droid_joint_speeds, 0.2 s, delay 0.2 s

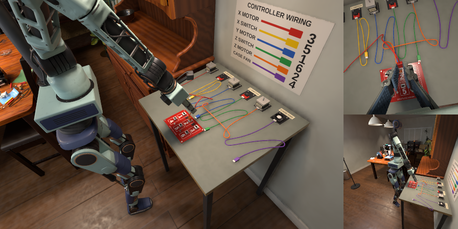R joints 70 37 37 130 20 1 -73, 441 -193 926, 45 9 -89, 19 -98 0, 14. Torso joints 430. Base. Camera 227 -716 1507, 16 66 -73, 92 -36 -12

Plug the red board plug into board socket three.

[0.98, 1.09, 0.39, 0.04, -0.75, -0.34, -0.43, 1.00, 0.000, 0.000, 0.000, 0.00]
